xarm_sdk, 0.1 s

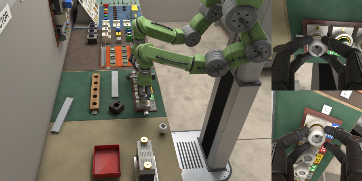R 413 -138 82, 0 0 -100, -93 -36 0, 27, tips 19 -21 147, 18 22 146, -18 22 147, -18 -22 147. L 412 117 77, 0 0 -100, 3 -100 0, 15, tips 19 15 145, 18 -16 146, -18 -15 145, -18 15 146. Base. Camera 549 1083 927, -8 -76 -64, -100 8 2
right.set_servo_cartesian([412.5, -137.9, 82.0, 180.0, 0.3, -68.8])
right.set_gripper_position(181)
right.move_thumb(18.6, -21.2, 147.0)
right.move_index(18.4, 21.7, 146.4)
right.move_middle(-18.4, 21.8, 146.8)
right.move_ring(-18.4, -22.0, 147.0)
left.set_servo_cartesian([412.3, 117.2, 76.5, -179.9, 0.2, 1.8])
left.set_gripper_position(101)
left.move_thumb(18.8, 15.4, 145.5)
left.move_index(18.4, -15.6, 145.8)
left.move_middle(-18.4, -14.8, 145.5)
left.move_ring(-18.4, 14.8, 145.6)
base.move(0.0, 0.0, 0.0)

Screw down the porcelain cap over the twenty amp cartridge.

right.set_servo_cartesian([412.5, -138.0, 81.6, 179.9, 0.3, -47.3])
right.set_gripper_position(99)
right.move_thumb(18.6, -18.2, 146.0)
right.move_index(18.4, 17.7, 146.3)
right.move_middle(-18.4, 17.8, 145.8)
right.move_ring(-18.4, -17.0, 146.0)
left.set_servo_cartesian([413.4, 117.0, 77.2, -179.9, 0.3, -19.2])
left.set_gripper_position(3)
left.move_thumb(18.4, 7.4, 142.4)
left.move_index(18.4, -1.7, 140.5)
left.move_middle(-18.4, -2.1, 140.4)
left.move_ring(-18.4, 2.4, 140.5)
base.move(0.1, 0.0, 0.0)
